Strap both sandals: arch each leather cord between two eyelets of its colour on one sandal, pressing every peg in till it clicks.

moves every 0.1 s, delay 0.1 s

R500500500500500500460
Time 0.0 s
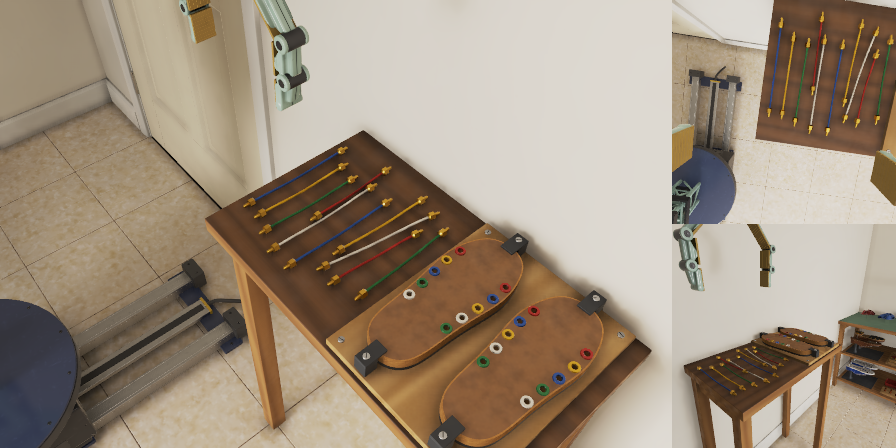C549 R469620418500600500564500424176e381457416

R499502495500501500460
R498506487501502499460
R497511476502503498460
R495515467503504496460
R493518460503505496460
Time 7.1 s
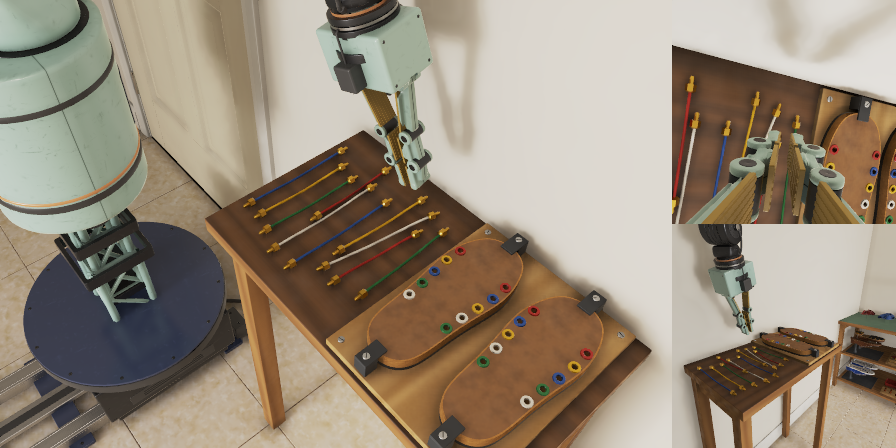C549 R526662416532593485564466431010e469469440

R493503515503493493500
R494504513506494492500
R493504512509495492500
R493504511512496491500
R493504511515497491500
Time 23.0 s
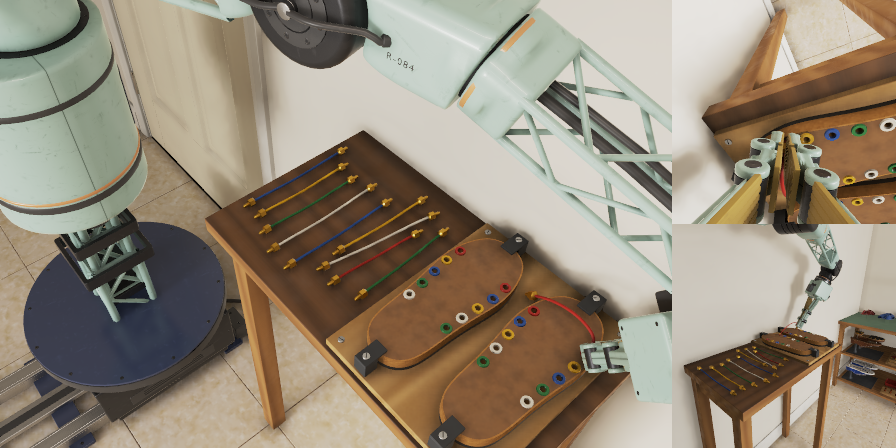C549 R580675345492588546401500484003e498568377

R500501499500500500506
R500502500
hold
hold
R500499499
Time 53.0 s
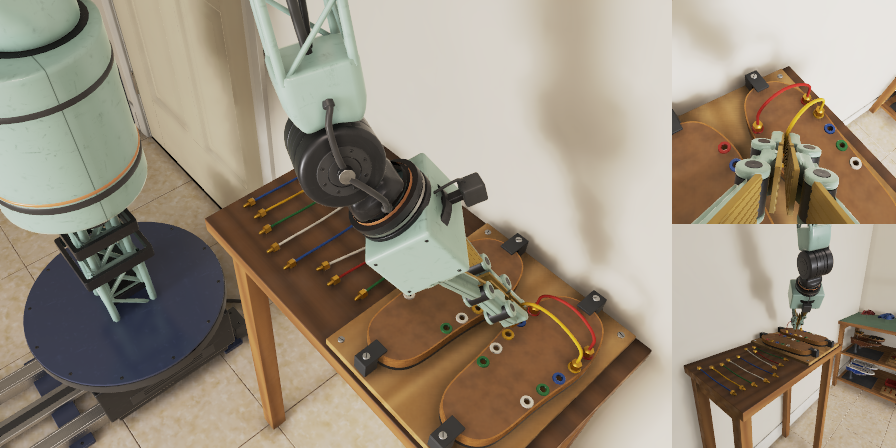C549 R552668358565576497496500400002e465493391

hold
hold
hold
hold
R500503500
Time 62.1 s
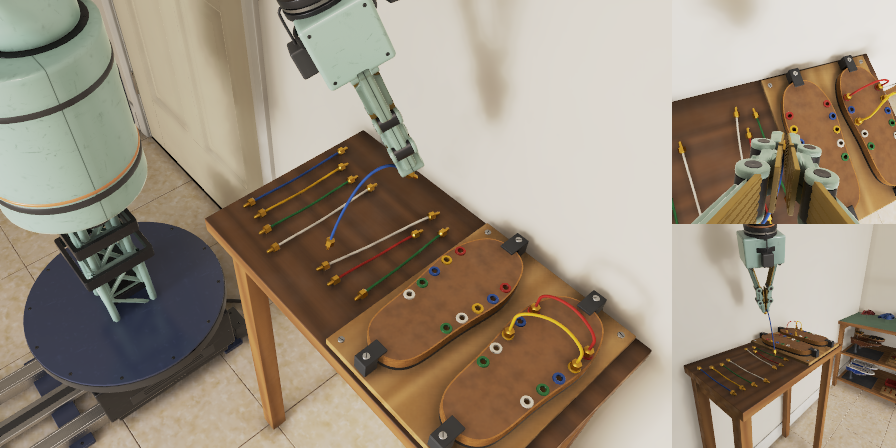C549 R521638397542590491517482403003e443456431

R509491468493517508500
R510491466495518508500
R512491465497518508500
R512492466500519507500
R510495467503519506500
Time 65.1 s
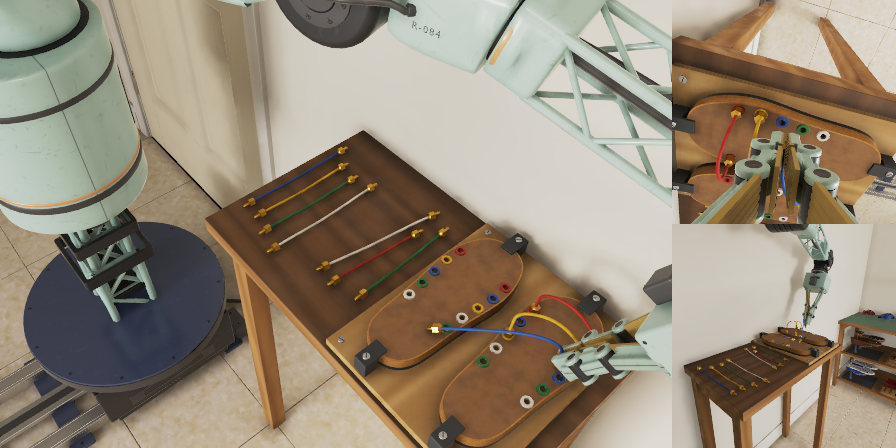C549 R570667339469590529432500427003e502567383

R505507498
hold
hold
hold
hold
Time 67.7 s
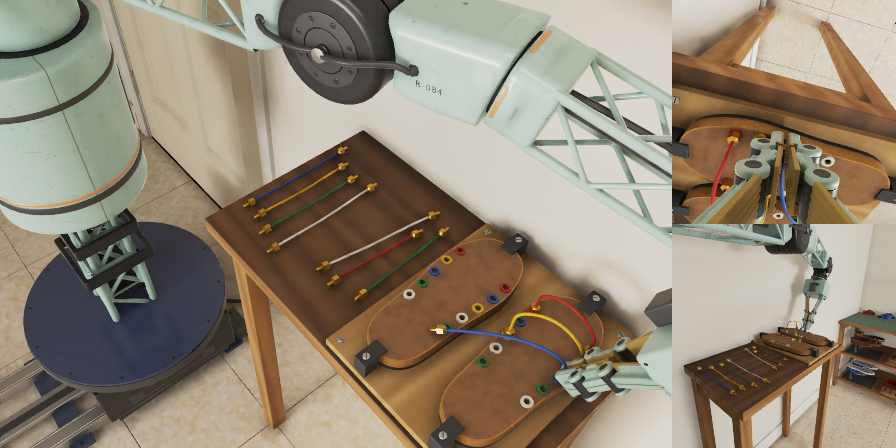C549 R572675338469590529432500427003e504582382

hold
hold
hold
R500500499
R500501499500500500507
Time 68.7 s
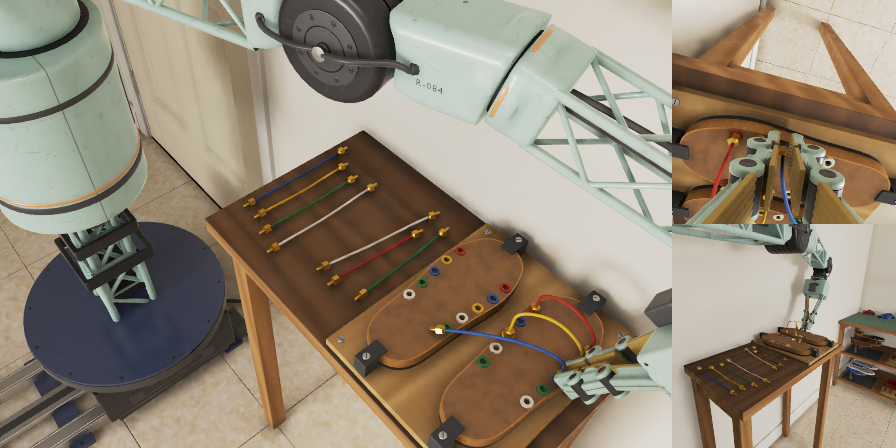C549 R572675338469591529432500427010e504581383

R500489500497500496513
R496478502496498495500
R493474504496497496500
R485466508498494498500
R477463513500490501500
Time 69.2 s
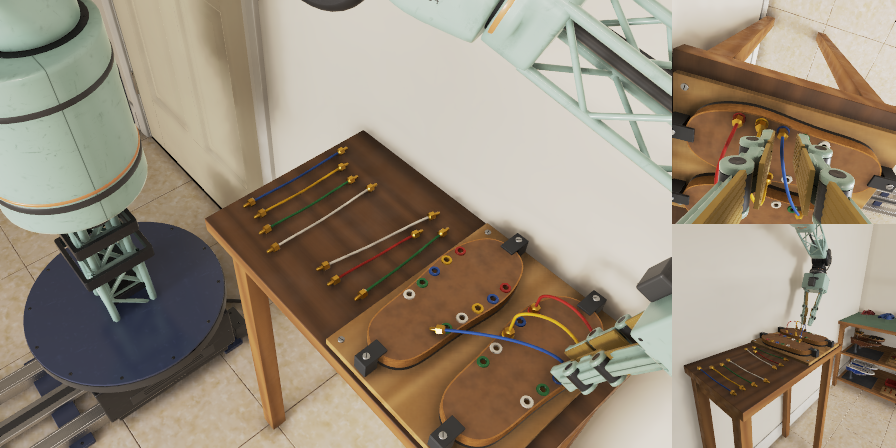C549 R570666339473593524434500425023e501559385

R468471518502487504500
R461485522503486506500
R459503522504486507500
R461513520504488507500
R468519516503491506500
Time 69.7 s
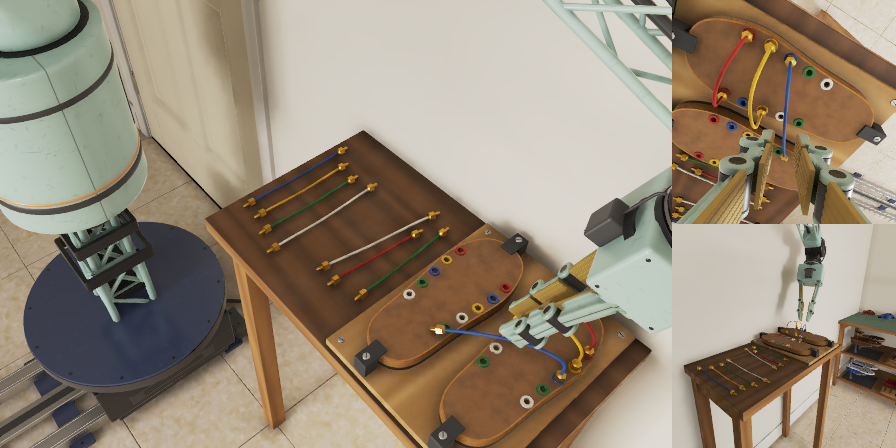C549 R552659349462590520452500412023e496533392

R475520512502493505500
R483517509
R489515506501498502500
R494510503
hold
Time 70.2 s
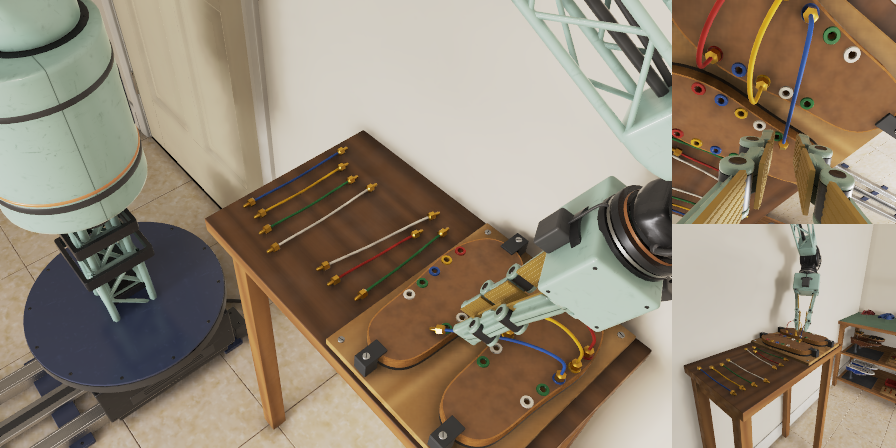C549 R542667354456588519460500408023e496530394

hold
R500500500
R496505501499501499500
R492510502499501498487
R491512503499501498500
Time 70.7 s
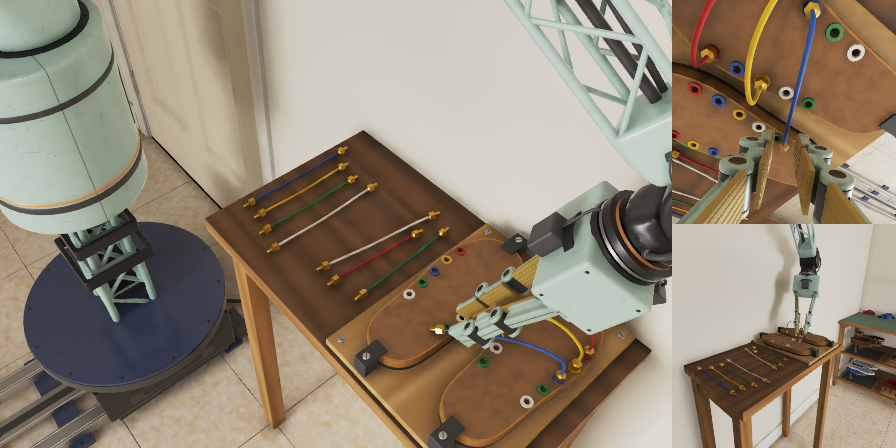C549 R541669355457588519460500409023e496530394

R492513503
R494511502
R497509501
hold
hold
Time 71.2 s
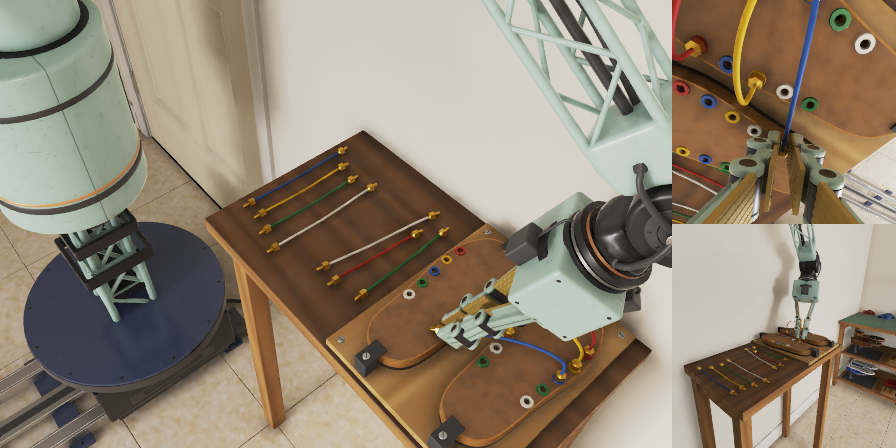C549 R538675356458589519459500409010e495529394

R500500500500500499490
hold
hold
hold
hold
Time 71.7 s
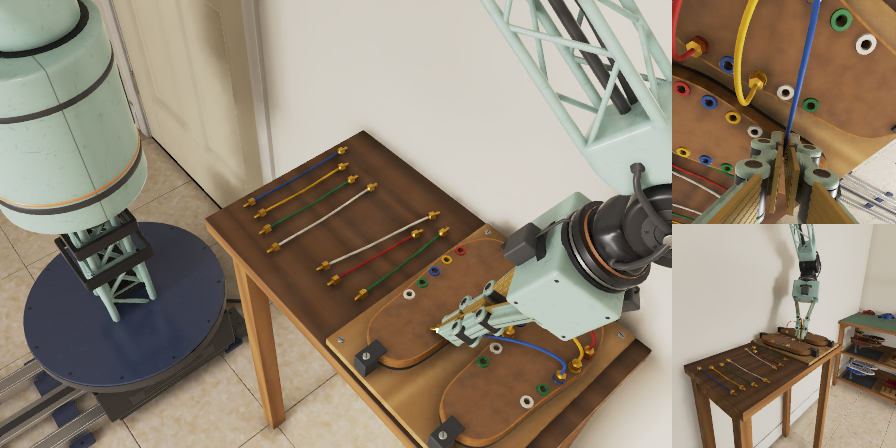C549 R538675356459589519459500409002e495528394

hold
hold
hold
R502493499499500500500
R505486498499501498500
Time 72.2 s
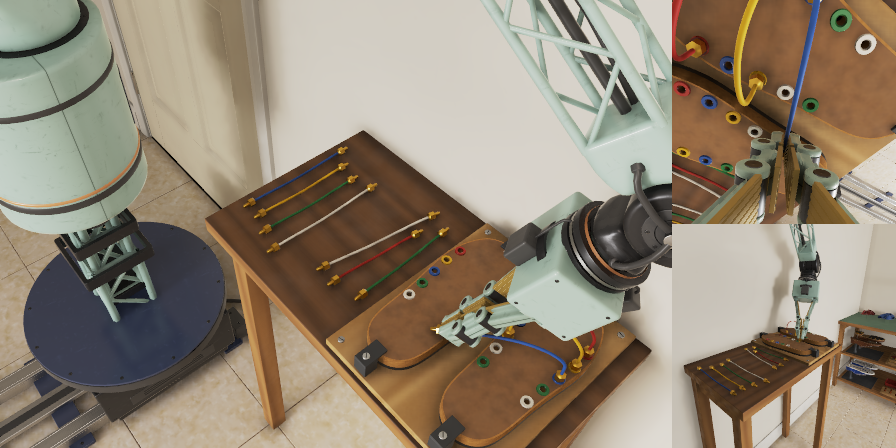C549 R538675356458589519459500409003e495528394

R506483497497503494500
R504487497495505490500
R503489497494506487500
R503489498493508485500
R504490499493509485500
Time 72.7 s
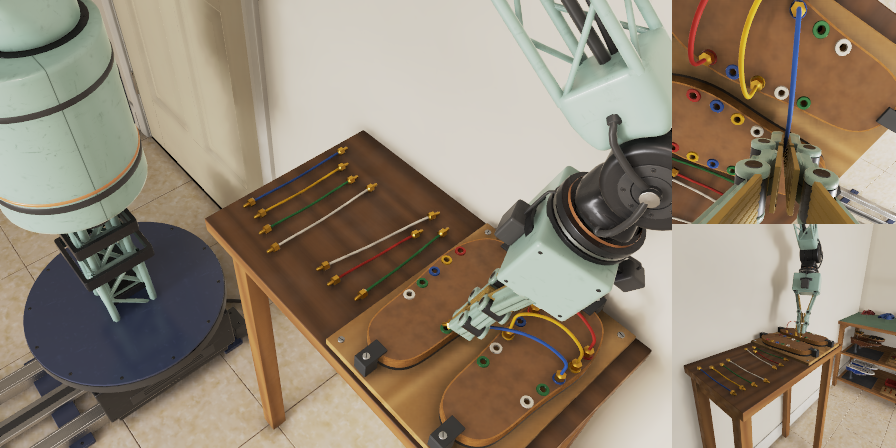C549 R540668354473595514453499412002e489516396

R505490500494509484500
R506492501494508484500
R505493503495509484500
R506495505495509484500
R507496505495509484500
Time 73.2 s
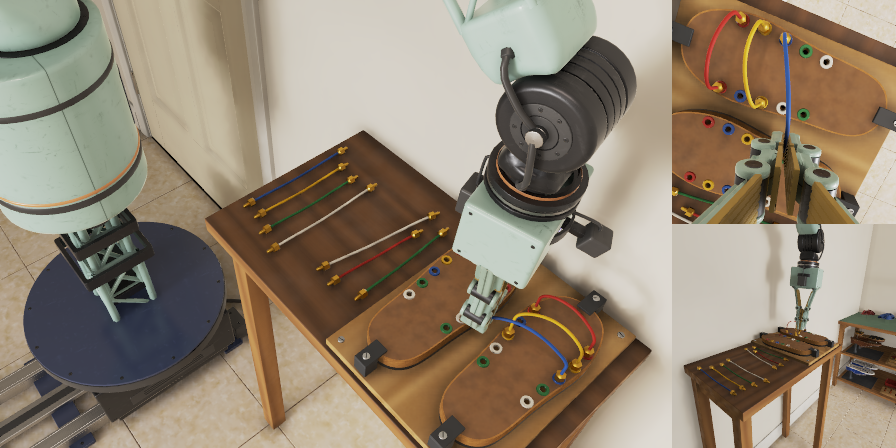C549 R543664355501600505439505421002e477497400

R508496507494509484500
R508498509494509484500
R509499511492509486500
R509499510490509488500
R510500512489509489500
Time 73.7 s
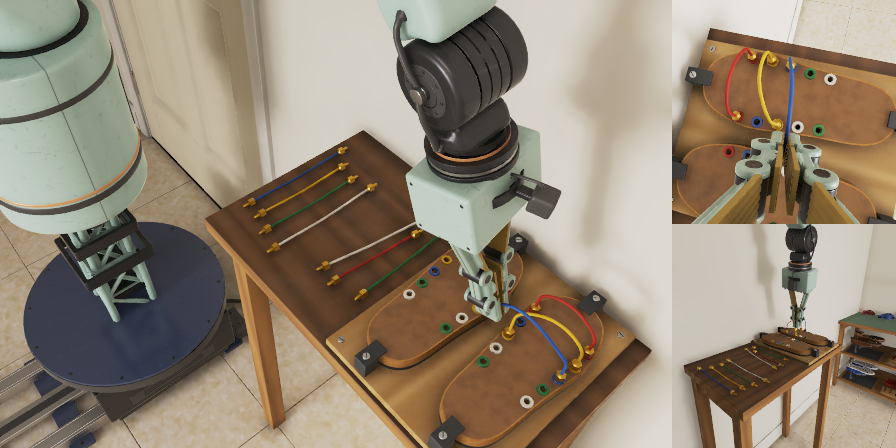C549 R547663359525597493430513429002e470486406

R511501512488508490500
R510502511486507492500
R509503511484507494500
R508504510484507495500
R508504510484506497500
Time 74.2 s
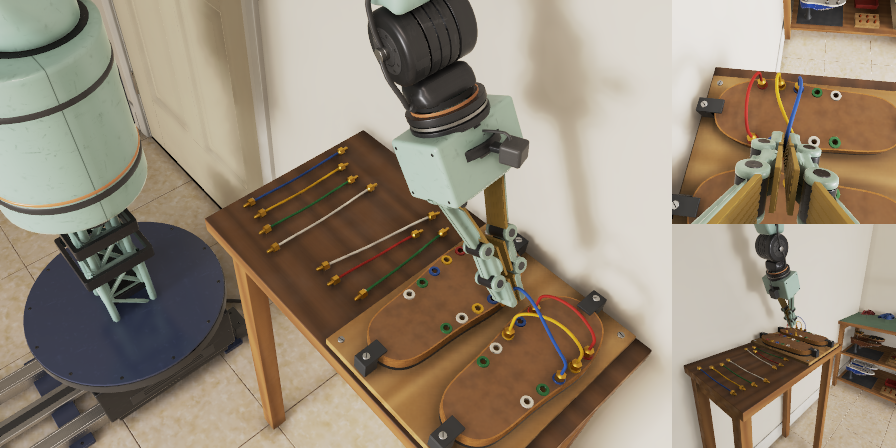C549 R552664365537586465422508438002e476484418

R511505505487504498500
R515508501491502500500
R514510496495501500500
R511509493
R506506494
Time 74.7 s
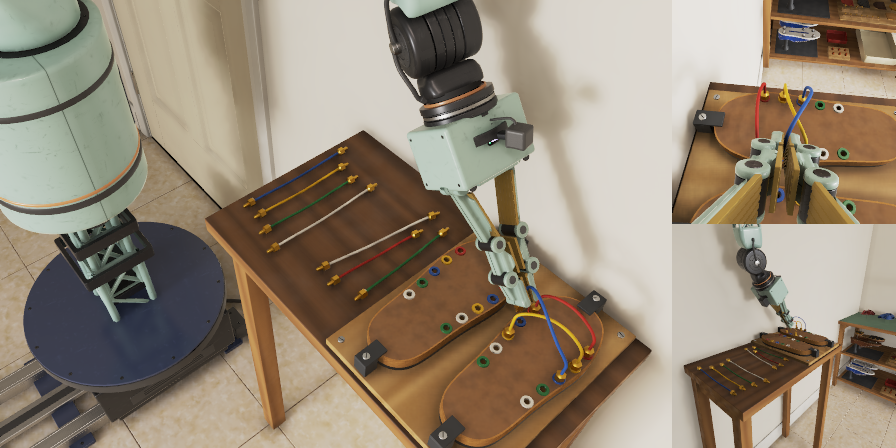C549 R557667366536578449419500441002e487491426

hold
hold
hold
R500503501
R500506502
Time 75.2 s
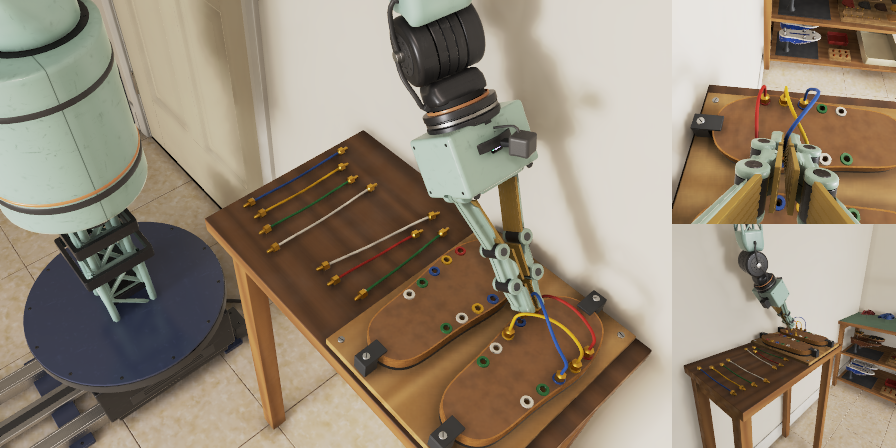C549 R559668364537578449419500441003e488493425

R500507501
R500506501
R500505500
R500506500
R499506500
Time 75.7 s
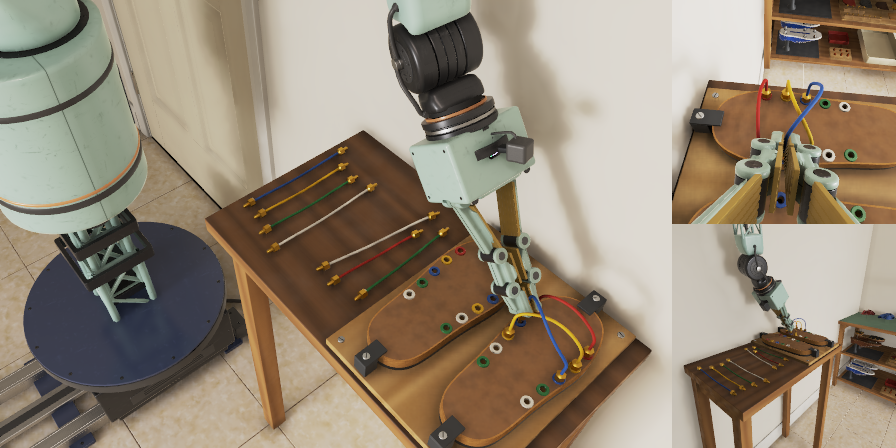C549 R559671365537577449419500441003e490495425

R499507500
R501508499
R501509499
R502511498
R502512498
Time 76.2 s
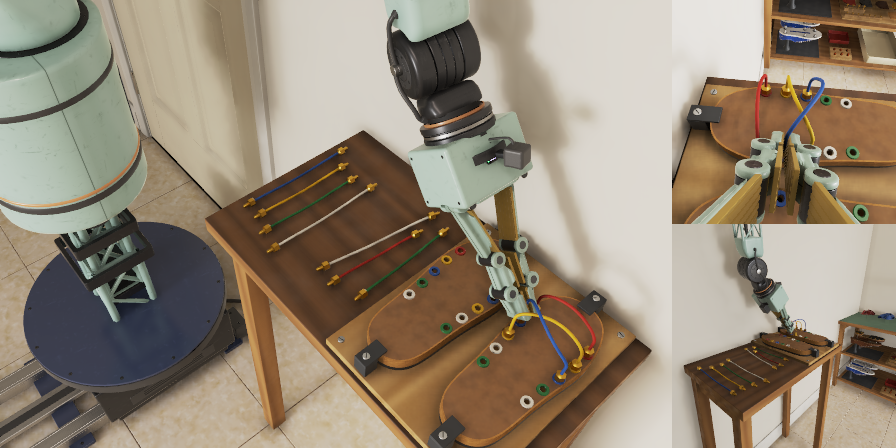C549 R559673365537577449419500441003e491496424

hold
hold
R500505500
R500500501
R500498501
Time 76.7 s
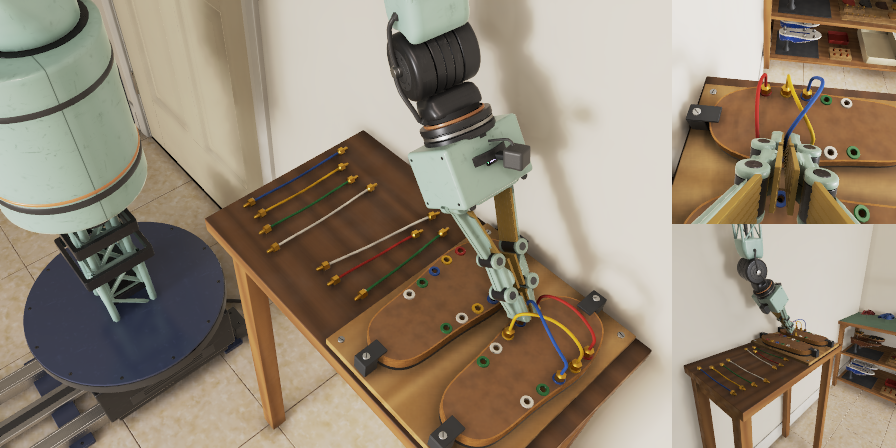C549 R559674365537577448419500441003e491497424

R500497500
hold
hold
R500498501
hold
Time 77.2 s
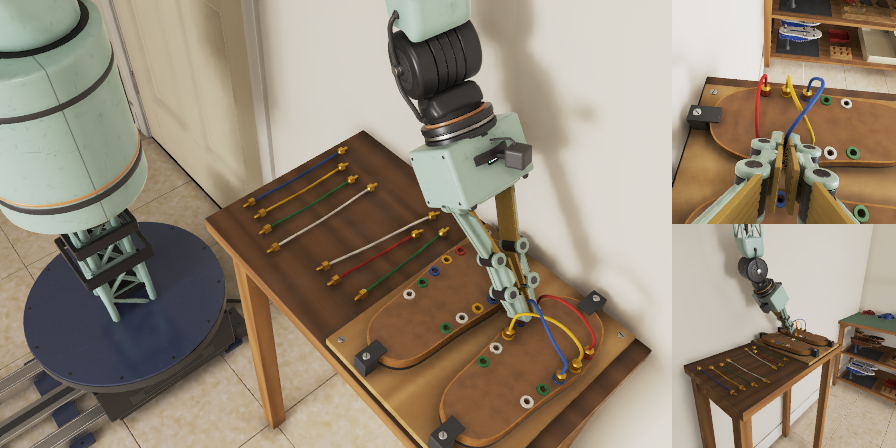C549 R559673365537578449419500441002e491496424

hold
R500500500
R499502501500500500510
R500502501500500500507
hold
hold
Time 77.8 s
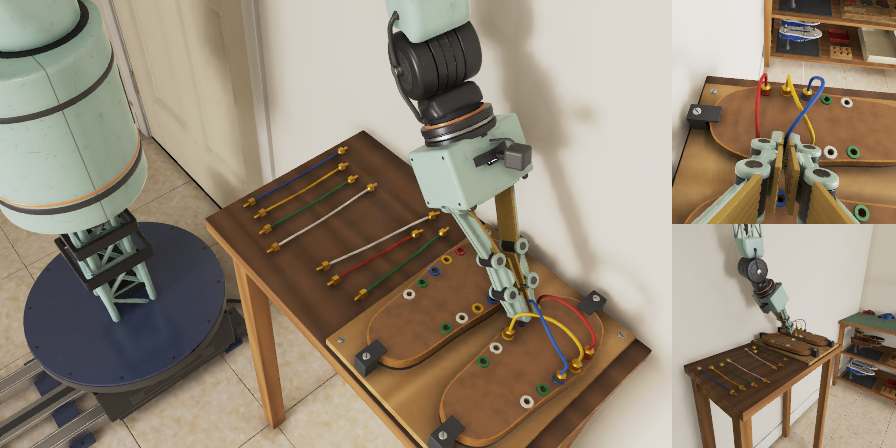C549 R559673365537578449419500441004e491497424

R499499500500499500500
R496495504500498500500
R493491508499497500500
R491490512498493499500
R491494513497488498500
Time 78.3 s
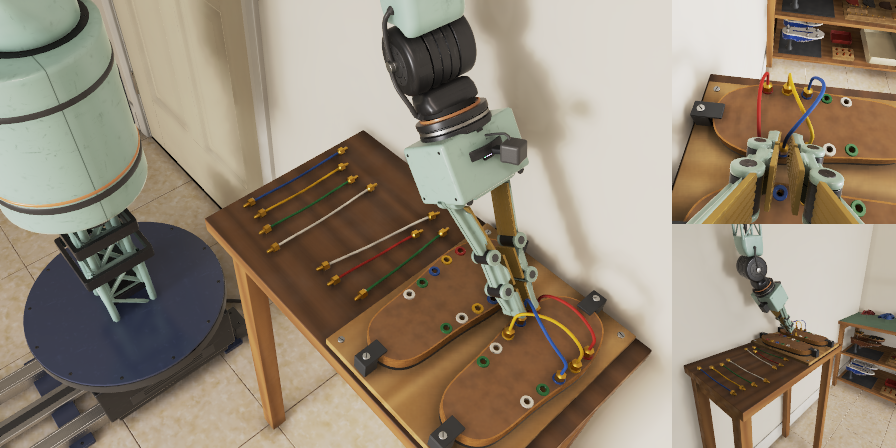C549 R557671367538577450421500439009e490494425

R489497514497484497500
R489498515498481497500
R489499515498480496500
R489500515498480496500
R490500515499480496500
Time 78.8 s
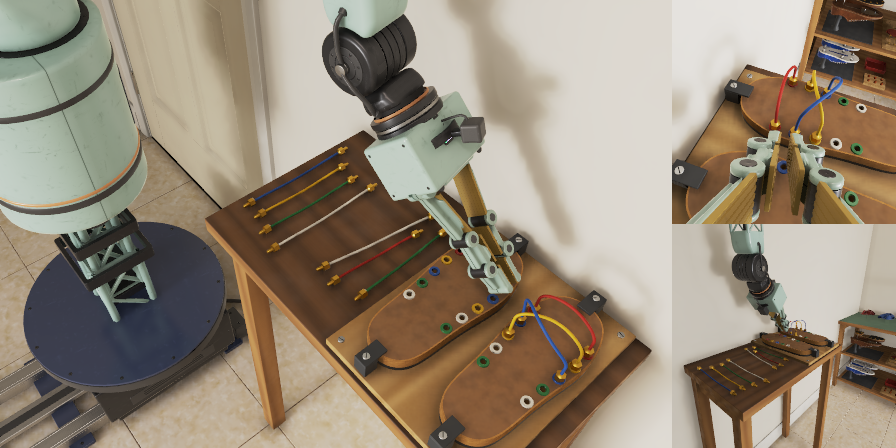C549 R552669374554573458440499420009e485492420

R490500514499480495500
R490501514499480495500
R491501515500480495500
R490500514500480495500
R490501512501480495500
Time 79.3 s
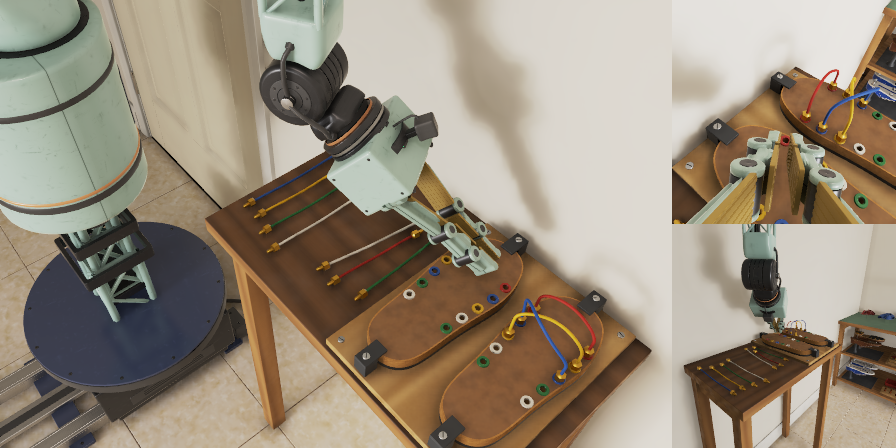C549 R547669382570567476469498405009e480495407

R491501512501479494500
R491500512501479494500
R490501513501479494500
R490502513502479495500
R491502512502479495500
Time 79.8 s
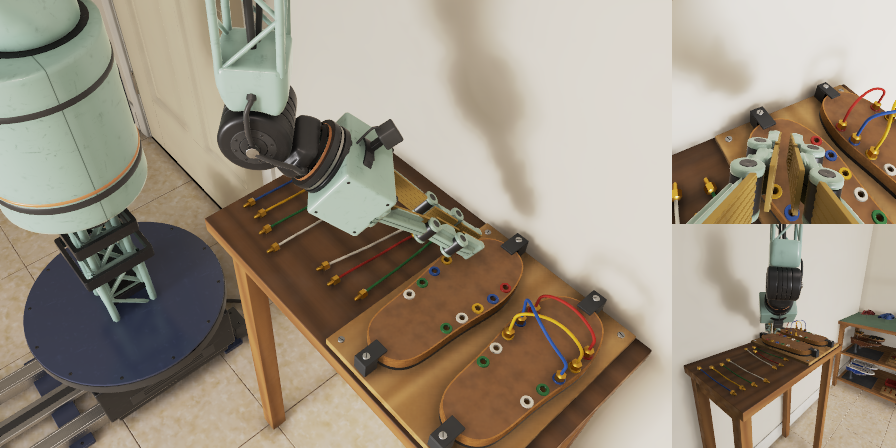C549 R542669389580561501503498400009e472500391

R492502511502479495500
R491502511503480495500
R492502511503480495500
R492502512503480495500
R493504512503480495500
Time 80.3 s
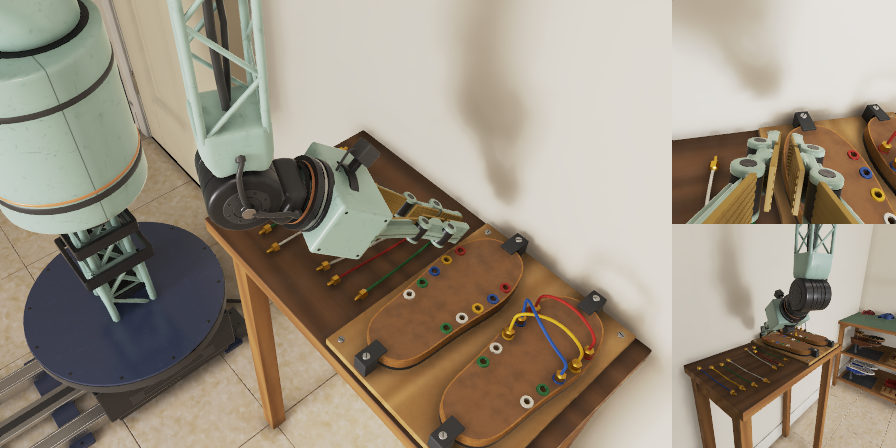C549 R538670395579554530536499407009e465506377

R493505511503481496500
R494506510503482496500
R496510509503485497500
R499513508502489498500
R502515506
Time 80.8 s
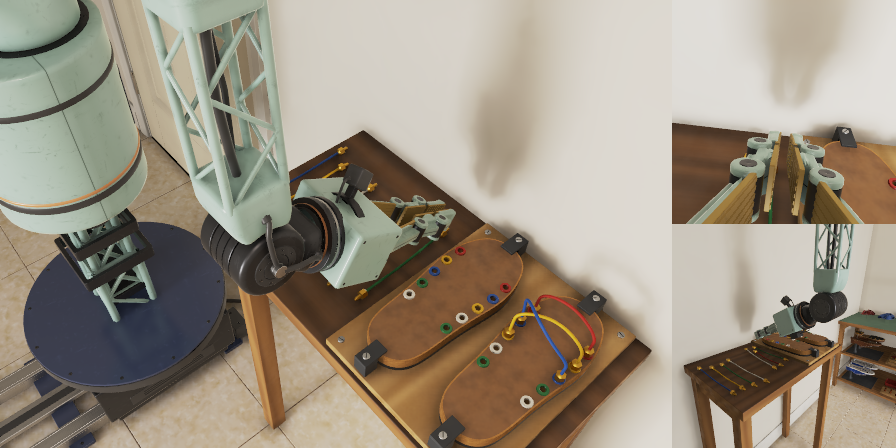C549 R534672401569547555563500422009e464516369

R503513504
R502509502
hold
R500500500500500500500
hold
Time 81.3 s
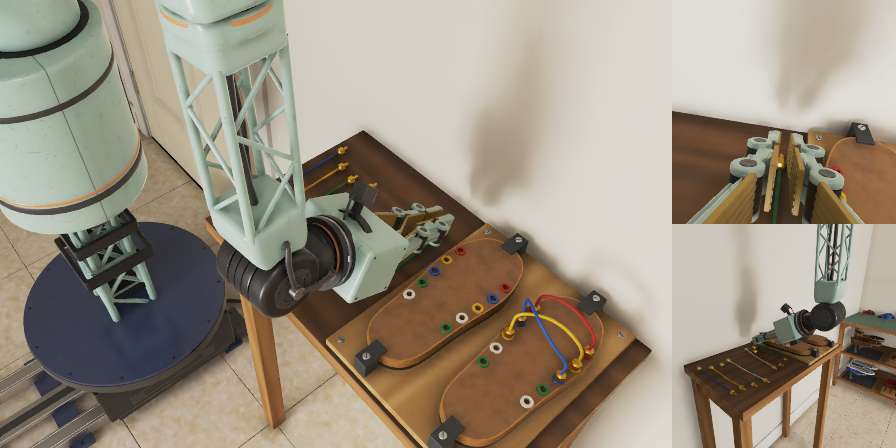C549 R535678403566546559566500425009e467522367

hold
R501509501
R503518502
R503521502
R501515501
R500508500
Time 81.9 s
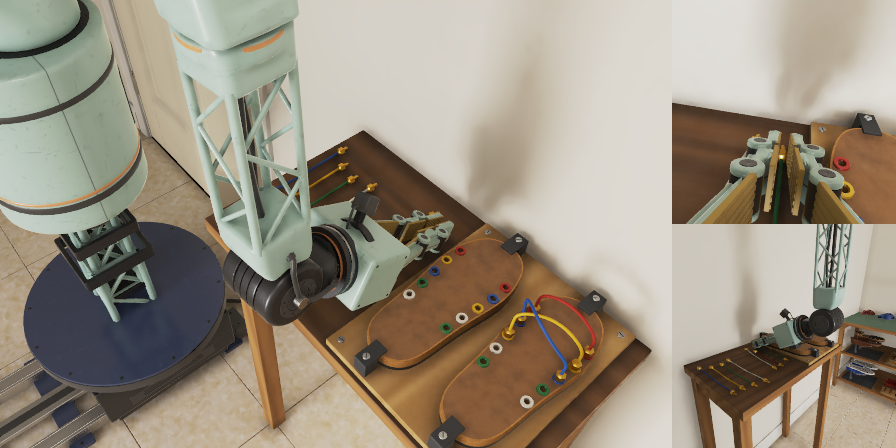C549 R536683404566546560567500426009e470528366

hold
hold
R500501500500500500495
R500501500500500500495
R500502500500500500495
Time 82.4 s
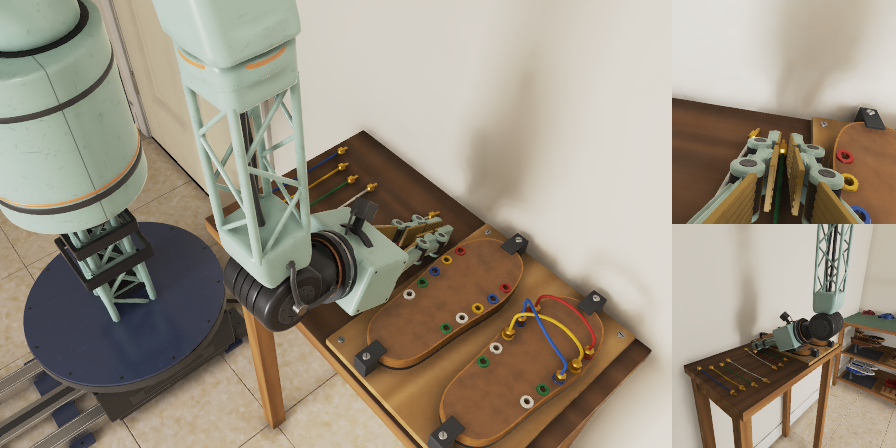C549 R536685404566545560567500426009e470530365

hold
hold
hold
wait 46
R499492500
R498482499499500501500
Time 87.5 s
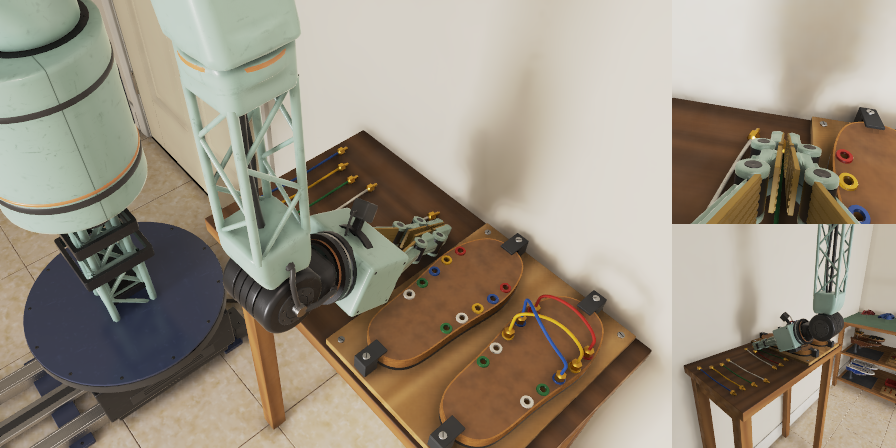C549 R536685404567545560567500426003e470530365

R497470496497502503500
R498466494495504505500
R498467495493506509500
R499473496491508512500
R500477497490510514500
